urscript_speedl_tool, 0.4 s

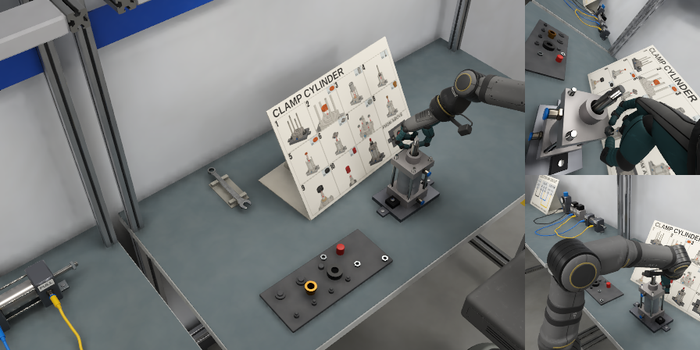R 329 1085 1111, 0 100 0, -99 0 14, 8, tips 11 25 90, 20 53 91, 6 37 60. Base. Camera 1220, -2 72 69, 100 3 0

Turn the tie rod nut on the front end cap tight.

speedl(in_tool([0.000, 0.000, 0.000, 0.00, 0.00, 0.00]), a=5)
rq_move(255)
set_thumb([0.009, 0.018, -0.002])
set_index([-0.005, -0.020, -0.003])
set_middle([0.000, 0.000, 0.000])
set_base([0.000, 0.000, 0.000])
